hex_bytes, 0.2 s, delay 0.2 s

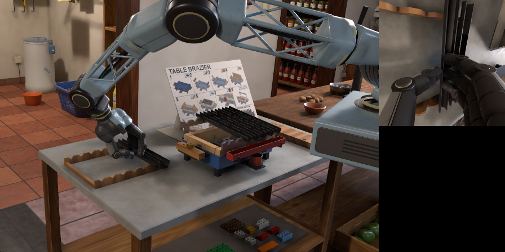R -162 559 1309, 43 82 38, 62 -57 54, 0, tips 0 -10 175, 30 11 177, 0 10 177, -30 10 177. Base. Camera 599, 2 33 94, 100 -5 0

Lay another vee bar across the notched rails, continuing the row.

7FF82B7B5800800800FFC800800800800800800800800800800800800800800800
